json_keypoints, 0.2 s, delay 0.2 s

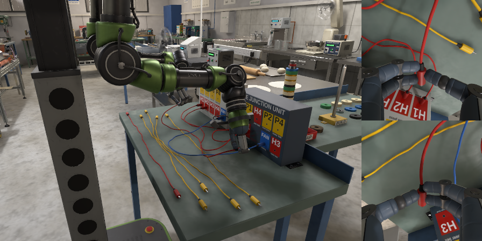R 382 -270 885, 19 6 -98, 32 94 12, 6, tips 0 -12 128, 12 10 131, -12 11 131. L 382 252 886, 19 -5 -98, -32 94 -11, 6, tips 0 12 128, 12 -11 131, -12 -12 131. Base. Camera -60 -850 1280, 35 86 -37, 92 -38 -1
{"right": {"points": [359.6, -277.0, 1003.1, 377.7, -282.1, 883.9, 386.0, -257.7, 887.0], "thumb": [0.0, -12.2, 128.3], "index": [11.5, 10.3, 130.5], "middle": [-11.5, 11.5, 130.8]}, "left": {"points": [359.7, 258.0, 1003.7, 378.2, 264.0, 884.6, 386.7, 239.4, 887.5], "thumb": [0.0, 12.1, 128.0], "index": [11.5, -10.9, 130.5], "middle": [-11.5, -11.6, 130.9]}, "base": [0.0, 0.0, 0.000]}

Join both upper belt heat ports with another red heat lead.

{"right": {"points": [424.4, -277.0, 975.1, 445.2, -270.5, 856.7, 444.8, -250.7, 859.4], "thumb": [0.0, -3.7, 123.3], "index": [11.5, 3.8, 126.5], "middle": [-11.5, 3.9, 126.8]}, "left": {"points": [426.0, 227.9, 976.5, 446.3, 221.4, 858.0, 446.0, 201.6, 860.7], "thumb": [0.0, 3.6, 123.0], "index": [11.5, -4.4, 127.0], "middle": [-11.5, -4.0, 126.4]}}
